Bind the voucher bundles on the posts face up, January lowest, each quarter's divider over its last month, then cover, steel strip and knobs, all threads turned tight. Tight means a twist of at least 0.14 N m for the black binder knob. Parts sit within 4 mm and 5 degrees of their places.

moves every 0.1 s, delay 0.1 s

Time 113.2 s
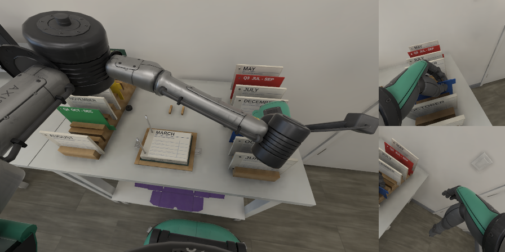C554 R615556299500600501514499599096t515488623i521606624m504606625r487607622l472604602e626538197 L562589309550586511496515401002t515462625i524444626m506445626r490459566l479461560e458535306 E508545

Lt500494498i499502499m500502498r500500499l500500499
Lt501489495i498504497m499505496r500500497l500500497
Lt501486494i498505497m499507496l501500497
Lr500500497
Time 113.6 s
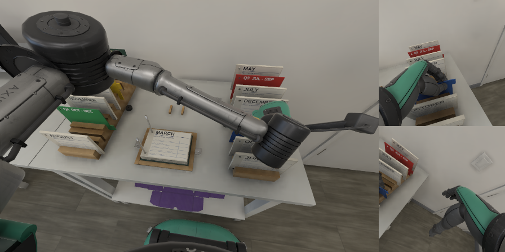C554 R615556299500600501514499599096t515488623i521606624m504606625r487607622l472604602e627538197 L562589309550586511496515401000t515460624i524446625m506446625r490459565l478461558e458535306 E508545

Li499506498m500507497r500500497l501499498
Lr500500497l501499498
Lr500500497l500500498
Lr500500497l500500498
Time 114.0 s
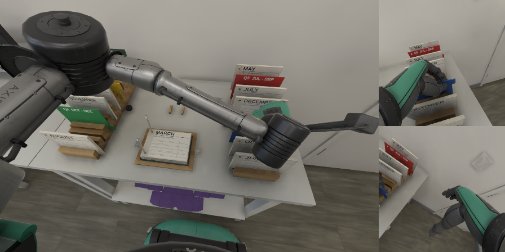C554 R615556299500600501514499599096t515488623i521606624m504606625r487607622l472604602e627538197 L562589309550586511496515401000t515459624i524447625m507447625r490460561l479460555e458535306 E508545

L500498500
L500486500r500499497l500499498e499490500
L499472500e497483500
L499460500497500501500e494480500
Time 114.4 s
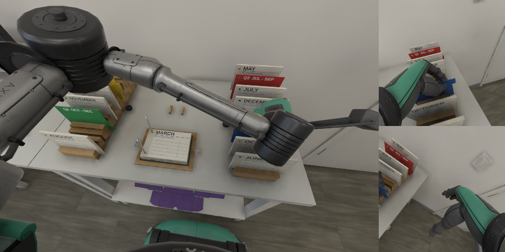C554 R615556299500600501514499599096t515488623i521606624m504606625r487607622l472604602e626538196 L562585309550586511496515401000t515459624i524447625m507447625r491459557l479460552e458533306 E508545

L499454501493500501500r499499499l500499499e493480499
L497451502488500502500
L492454504485500502500
L485467505482500502500
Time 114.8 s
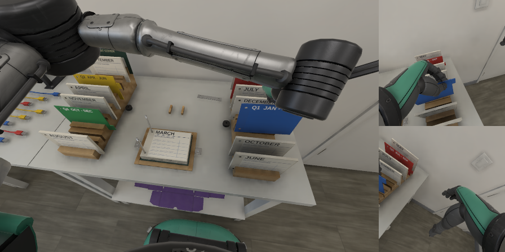C554 R615556299500600501514499599096t515488623i521606624m504606625r487607622l472604602e626538197 L561566309548588501496503400000t515459624i524447625m507447625r490458556l478458551e455525305 E508545

L478482507481500502500
L473496508480500503500
L471503509480500503500e473510501
L470506508480500503500e473512500
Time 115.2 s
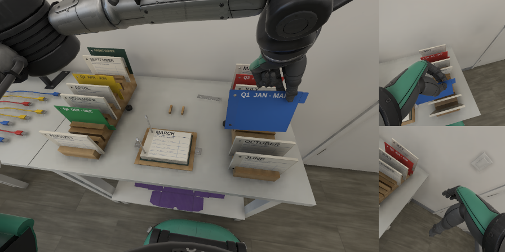C554 R615556299500600501514499599096t515488623i521606624m504606625r487607622l472604602e627538197 L551560311545586476496476403000t515459624i524447625m507447625r490458556l478458551e446525306 E508545

L470507508480500503500e476513499
L470506508480500502500e478514498
L469507508480500503500e479513497
L469508508481500503500e481512497
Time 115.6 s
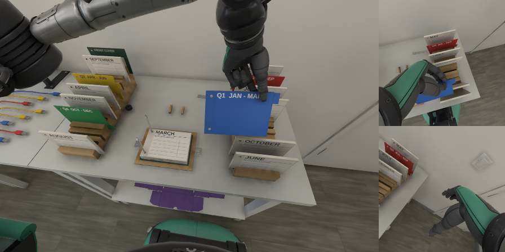C554 R615556299500600501514499599096t515488623i521606624m504606625r487607622l472604602e626538197 L539562314543577453497449414000t515459624i524447625m507447625r490458556l478458551e435531305 E508545

L470509508481501503500e484512497
L471510507480501503500e487513497
L471510508480500503500
L470512507480500503500
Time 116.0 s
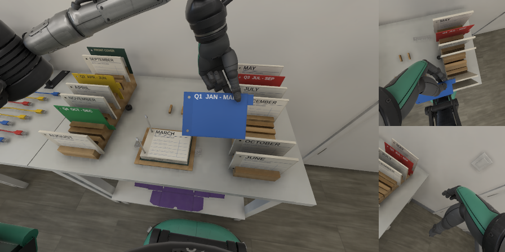C554 R615556299500600501514499599096t515488623i521606624m504606625r487607622l472604602e627538196 L526565316540562433499427432000t515459624i524447625m507447625r490458556l478458551e428536304 E508545

L471514507480500502500i499505498m499508496r500499499
L471515507481500502500
L472516507481501503500
L472516506480501503500
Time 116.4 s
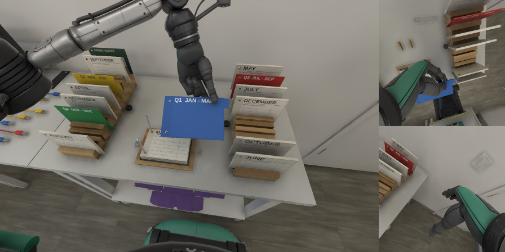C554 R615556299500600501514499599096t515488623i521606624m504606625r487607622l472604602e627538196 L514571318539542418501411455000t515459624i524447625m506447625r490457556l478458551e424542302 E508545

L472517506480500503500
L472518506481500503500
L473518505481500503500
L476516504483501503500
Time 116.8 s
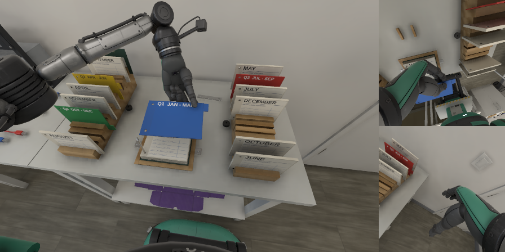C554 R615556299500600501514499599096t515488623i521606624m504606625r487607622l472604602e627538197 L502577321537518409504402482000t515459624i524447625m506447625r490457556l478458551e423548301 E508545

L480513504486501502500
L488507502492500501500
hold
hold
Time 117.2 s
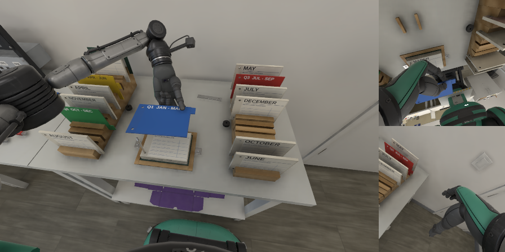C554 R615556299500600501514499599096t515488623i521606624m504606625r487607622l472604602e627538196 L495581322537503407506400499000t515459624i524447625m506447625r490457556l478458551e424552301 E508545

hold
hold
L500504501502501498500
L500509501505502496500e496500498
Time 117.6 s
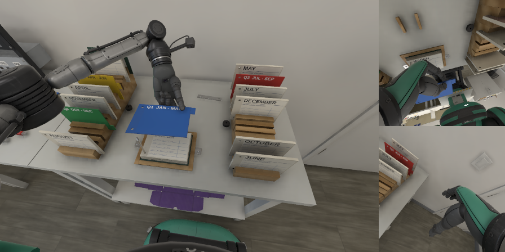C554 R615556299500600501514499599096t515488623i521606624m504606625r487607622l472604602e627538197 L495581322537504407506400498000t515459624i524447625m506447625r490457556l478458551e424552301 E508545

L499511500506501495500e494501498
L499510500506501495500e493502497
L500510500
L500509499
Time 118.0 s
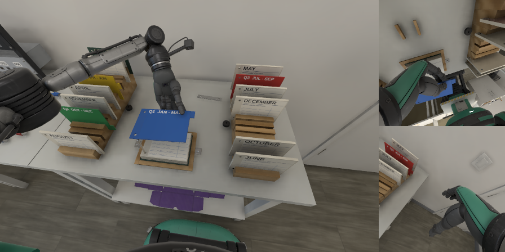C554 R615556299500600501514499599096t515488623i521606624m504606625r487607622l472604602e627538197 L495586322535509407499400490000t515459624i524447625m506447625r490457556l478458551e422552300 E508545

L500508500500499499500
L500508500
L500508500500499500500
L500508499500498501500
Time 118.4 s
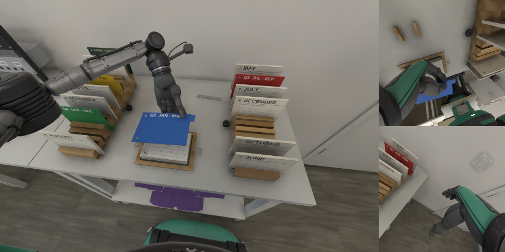C554 R615556299500600501514499599096t515488623i521606624m504606625r487607622l472604602e627538197 L495590322536509407498401490000t515459624i524447625m506447625r490457556l478458551e422554299 E508545

L500508500
L500508500500500500500
L500505500
L501502500500502500500
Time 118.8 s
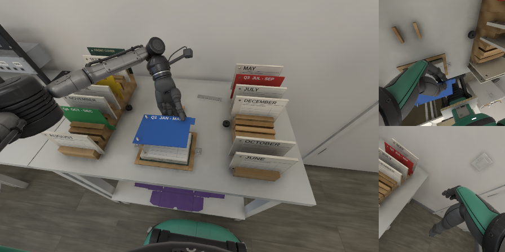C554 R615556299500600501514499599096t515488623i521606624m504606625r487607622l472604602e627538197 L495593322537509407499400490000t515459624i524447625m506447625r490457556l478458551e422555299 E508545

L501501500501502500500
L500501500501502500500
hold
hold
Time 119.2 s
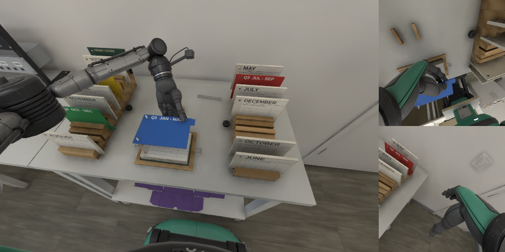C554 R615556299500600501514499599096t515488623i521606624m504606625r487607622l472604602e627538197 L495594322535509407499401489000t515460624i524447625m506447625r490457556l478458551e423556299 E508545

hold
L500499499500499500500
L499499499500498500500
L499500499500497500500
hold
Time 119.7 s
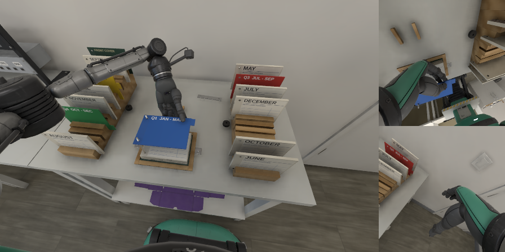C554 R615556299500600501514499599096t515488623i521606624m504606625r487607622l472604602e627538197 L495594322536509407499401489000t515460624i524447625m506447625r490457556l478458551e422556299 E508545

L500501500
L500502500499502500500
L500503500499503500500
L500502500500503500500
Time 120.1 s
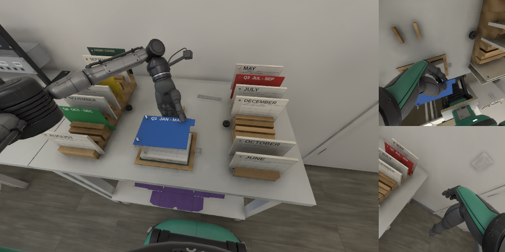C554 R615556299500600501514499599096t515488623i521606624m504606625r487607622l472604602e627538197 L494594322536509407499401490000t515460624i524447625m506447625r490457556l478458551e422556299 E508545

L500501500
L500500500500500500500
L500500500500499500500
hold
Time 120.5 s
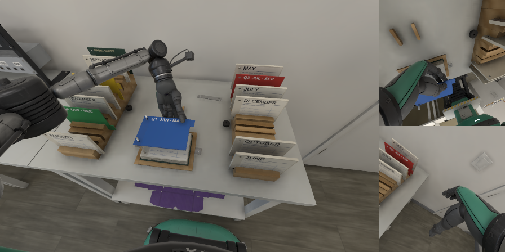C554 R615556299500600501514499599096t515488623i521606624m504606625r487607622l472604602e627538197 L494595322534509406499401490000t515460624i524447625m506447625r490457556l478458551e424556299 E508545

hold
L500503499
L499508499
L499513500
